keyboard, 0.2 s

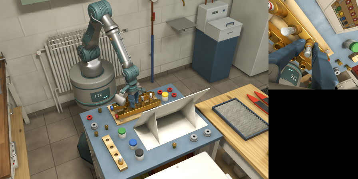R -59 1020 1116, 0 100 0, -52 0 -85, 26. Base. Camera 1973, -3 63 78, 100 5 0

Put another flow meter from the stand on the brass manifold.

> z15
